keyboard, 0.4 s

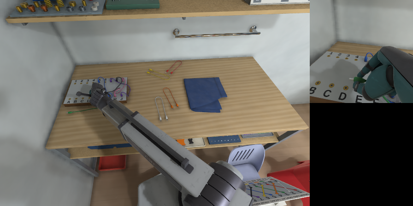R -386 679 581, -58 79 18, 8 -17 98, 0, tips 16 38 122, 16 61 122, 7 33 76, -8 30 68, -17 31 61. Base. Head -5 53. Camera 1606, 0 80 60, 100 0 0

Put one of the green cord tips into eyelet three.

> a12 r8 w19 k1 q10 l10
